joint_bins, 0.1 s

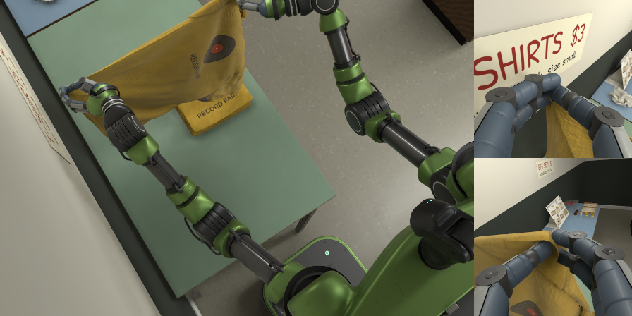R joints 6 48 83 68 -79 53, 851 -143 1511, 92 34 -21, 35 -94 0, 0, tips 0 -9 145, 12 7 147, -12 7 148. L joints 11 47 80 22 -51 83, 891 396 1471, 79 55 -26, 57 -82 0, 0, tips 0 3 144, 12 -1 145, -12 -7 147. Torso joints 840. Base. Camera 155 356 2715, 24 -16 -96, -59 -81 -1

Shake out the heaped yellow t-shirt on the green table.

128 125 130 126 126 130 0 128 128 128 128 128 128 128 128 128 128 126 130 125 126 132 1 128 128 128 128 128 128 128 128 128 128 128 128 128
